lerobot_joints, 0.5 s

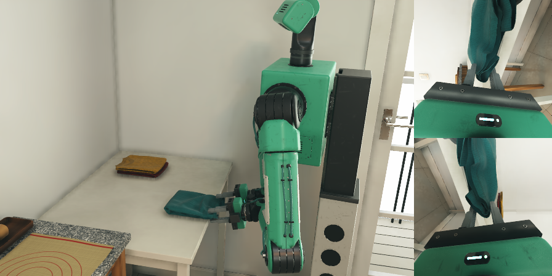R joints 27 32 -113 112 -60 -94 19, 333 -88 789, 96 11 -25, 24 3 97, 33. L joints -11 19 -69 105 -81 -77 3, 322 41 790, 96 11 -24, -24 -2 -97, 31. Torso joints 720. Base. Camera -110 1391 1586, 31 -90 -32, -94 -33 3
{"right_j1.pos": 26.8, "right_j2.pos": 32.3, "right_j3.pos": -112.8, "right_j4.pos": 111.9, "right_j5.pos": -59.9, "right_j6.pos": -94.1, "right_j7.pos": 18.6, "right_grip.pos": 30, "left_j1.pos": -11.1, "left_j2.pos": 19.2, "left_j3.pos": -69.4, "left_j4.pos": 105.4, "left_j5.pos": -81.1, "left_j6.pos": -76.5, "left_j7.pos": 3.1, "left_grip.pos": 28, "t1.pos": 719.9, "forward.pos": 0.0, "left.pos": 0.0, "turn_left.pos": 0.0}

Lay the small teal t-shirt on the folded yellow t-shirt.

{"right_j1.pos": 26.7, "right_j2.pos": 32.3, "right_j3.pos": -112.8, "right_j4.pos": 111.8, "right_j5.pos": -60.4, "right_j6.pos": -94.2, "right_j7.pos": 19.0, "right_grip.pos": 21, "left_j1.pos": -11.1, "left_j2.pos": 19.2, "left_j3.pos": -69.4, "left_j4.pos": 105.3, "left_j5.pos": -81.2, "left_j6.pos": -76.5, "left_j7.pos": 3.4, "left_grip.pos": 18, "t1.pos": 719.9, "forward.pos": 0.0, "left.pos": 0.1, "turn_left.pos": 0.0}
